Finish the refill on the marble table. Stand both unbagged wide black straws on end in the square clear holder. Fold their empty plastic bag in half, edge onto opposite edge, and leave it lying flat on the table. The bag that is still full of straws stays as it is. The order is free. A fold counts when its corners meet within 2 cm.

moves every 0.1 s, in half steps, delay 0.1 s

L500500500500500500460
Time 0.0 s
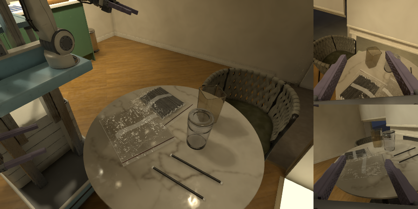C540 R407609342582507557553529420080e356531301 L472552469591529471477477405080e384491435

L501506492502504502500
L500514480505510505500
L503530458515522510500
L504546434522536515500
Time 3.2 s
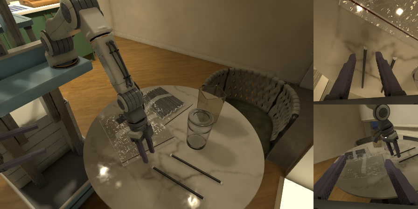C540 R407609342582507557553529420080e356531301 L489653350523596483549503587040e442534394

L513538492503522490500
hold
L502508498
hold
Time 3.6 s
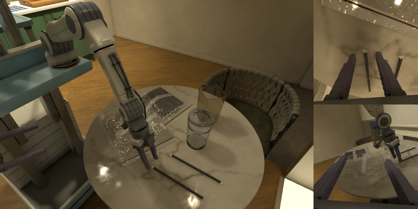C540 R407609342582507557553529420080e356531301 L491657349525595482558500582040e443538392

hold
L500500500500500500486
L502502498
L506502497
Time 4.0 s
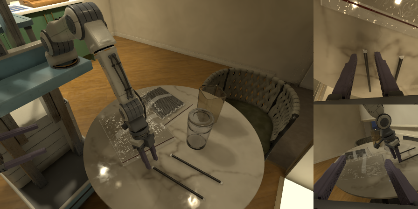C540 R407609342582507557553529420080e356531301 L491658349525595482558500582026e443539392

L511504495
L513504493
L513506493
L511506493
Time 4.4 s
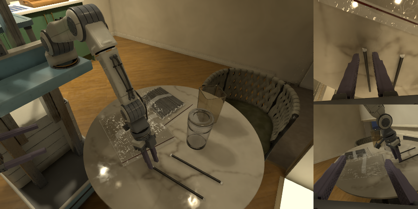C540 R407609342582507557553529420080e356531301 L493658348525595482558500582026e444540392

L513506493
L513506493
L513506493
L513506492
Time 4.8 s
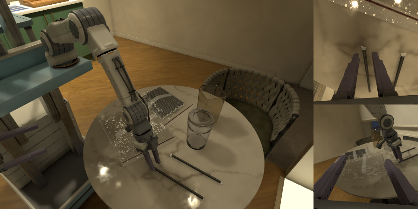C540 R407609342582507557553529420080e356531301 L495659347525595482558500582026e445542392

L511506493
L511506493
L509508495
L506510497
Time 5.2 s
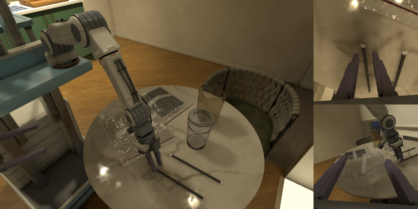C540 R407609342582507557553529420080e356531301 L496660346525595482558500582026e446544391

L502512498
L500514500
L500516500
L500516500
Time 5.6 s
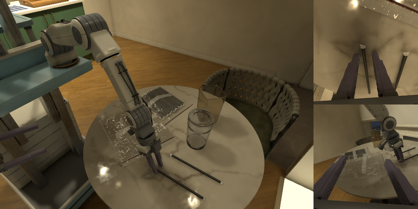C540 R407609342582507557553529420080e356531301 L496662346525595482558500582026e446546391

L500516500
L500514500
L500500500
hold
